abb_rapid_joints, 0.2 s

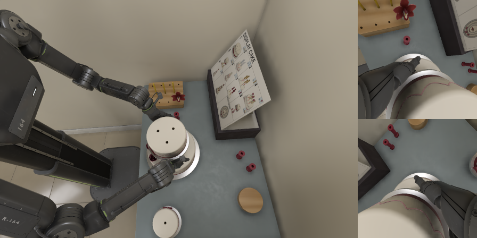R joints 33 27 -48 75 63 -59 104, 542 -76 207, 1 91 -42, 29 -40 -87, 0, tips 54 80 67, 19 67 87, 4 71 93, -11 66 89, -27 57 76. L joints 10 13 -29 95 21 -66 138, 510 42 207, 46 -78 -42, -5 -49 87, 0, tips 54 -80 67, 20 -67 88, 4 -71 93, -11 -66 89, -27 -57 76. Torso joints 927. Base. Camera 597 -308 953, -3 46 -89, 100 -6 -7
T_ROB_R: MoveAbsJ [32.9,27.0,-47.9,74.6,63.2,-59.2,103.5], vmax, fine, tool0;
T_ROB_R: g_MoveTo 0.0;
T_ROB_R: Set_thumb [54.4,80.3,67.1];
T_ROB_R: Set_index [18.9,66.9,87.4];
T_ROB_R: Set_middle [4.0,70.9,93.3];
T_ROB_R: Set_ring [-11.1,66.1,89.2];
T_ROB_R: Set_little [-27.0,57.2,76.0];
T_ROB_L: MoveAbsJ [10.3,12.7,-29.0,94.6,21.5,-66.4,138.2], vmax, fine, tool0;
T_ROB_L: g_MoveTo 0.0;
T_ROB_L: Set_thumb [54.2,-80.4,66.8];
T_ROB_L: Set_index [19.8,-66.8,87.9];
T_ROB_L: Set_middle [4.2,-70.9,93.2];
T_ROB_L: Set_ring [-11.2,-65.9,88.9];
T_ROB_L: Set_little [-26.6,-57.2,76.3];
Set_torso [927.2];
Set_base [0.0,0.0,0.0];

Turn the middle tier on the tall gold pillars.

T_ROB_R: MoveAbsJ [29.8,29.7,-48.2,81.8,57.2,-56.9,116.5], vmax, fine, tool0;
T_ROB_R: Set_thumb [54.4,80.2,67.1];
T_ROB_R: Set_index [18.8,62.2,86.1];
T_ROB_R: Set_middle [4.0,70.7,93.2];
T_ROB_R: Set_ring [-11.1,65.9,89.2];
T_ROB_R: Set_little [-25.5,54.4,75.0];
T_ROB_L: MoveAbsJ [14.4,15.4,-30.9,91.4,29.3,-65.9,130.7], vmax, fine, tool0;
T_ROB_L: Set_thumb [54.1,-79.9,66.9];
T_ROB_L: Set_index [19.8,-63.3,86.8];
T_ROB_L: Set_middle [4.2,-70.8,93.1];
T_ROB_L: Set_ring [-11.0,-66.5,88.9];
T_ROB_L: Set_little [-26.2,-54.7,75.1];
Set_base [-0.1,0.2,0.0];
